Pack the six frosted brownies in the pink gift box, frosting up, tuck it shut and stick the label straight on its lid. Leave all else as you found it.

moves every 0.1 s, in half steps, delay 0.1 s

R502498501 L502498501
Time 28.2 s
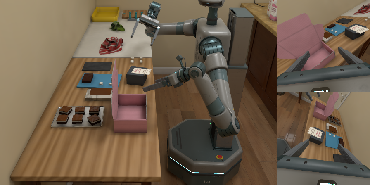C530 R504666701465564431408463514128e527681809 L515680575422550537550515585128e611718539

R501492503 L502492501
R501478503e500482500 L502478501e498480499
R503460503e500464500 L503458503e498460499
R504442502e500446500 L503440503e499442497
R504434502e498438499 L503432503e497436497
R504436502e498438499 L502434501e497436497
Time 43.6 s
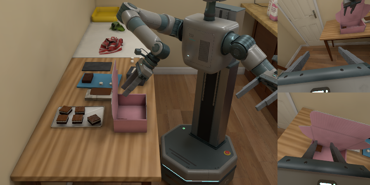C530 R482672552436576490484499599056e485599631 L615665511420550468472515595128e707703557

R493378566502458501500
R481382563502456501500e458440625
R463392554502454501500e452458629
R445408545500452500500e447480630
R420432526498452499500e440510622
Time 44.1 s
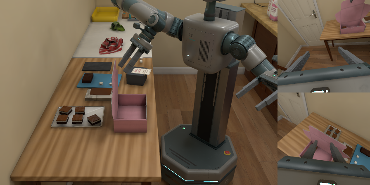C530 R479648564441576473457498590056e477586655 L615665511420550468472515595128e707703557

R397456510496452498503
R380484492494454498500
R372506480494454498500
R373532477494454498500
R380550477496454498500
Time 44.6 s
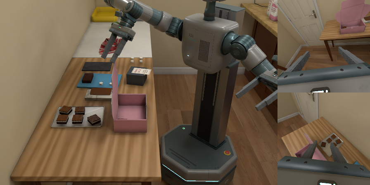C530 R460640565454576454430501571059e464592677 L615665511420550468472515595128e707703557

R390570479496452498500e456588540
R402586482498450499500
R414600484497450501500
R423610488499450502500
R431618489498452504500
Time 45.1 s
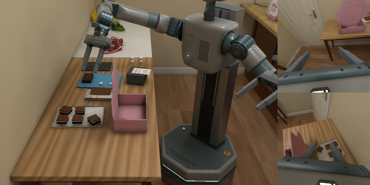C530 R438654560473576441410503544059e455610685 L615665511420550468472515595128e707703557

R438622492500452504500
R443626492500454504500
R449628492501456503500
R456626491499462502500
R465622490499468502500
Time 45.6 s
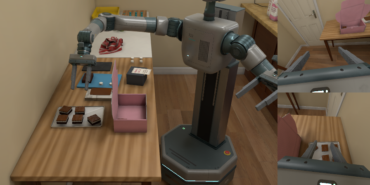C530 R426679558493577436401501513059e451630684 L615665511420551468472515595128e707703557

R476604490
R489584491499488502500
R498550495499496502500
hold
R502506501
